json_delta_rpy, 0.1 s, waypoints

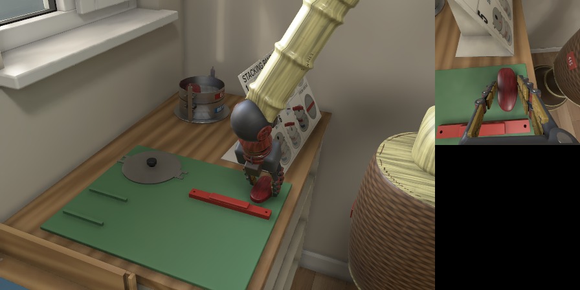R 410 108 42, 5 -51 -86, -100 -9 -1, 50. Base. Camera 119 877 626, 42 -75 -51, -87 -50 2

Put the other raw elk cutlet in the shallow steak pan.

{"arm": {"position": {"x": 27.3, "y": -7.3, "z": 20.0}, "rotation": {"roll": -0.1, "pitch": -0.2, "yaw": -0.9}, "grip": 0.34}, "base": {"forward": 0.4, "left": -0.2, "turn_left": 0.0}}
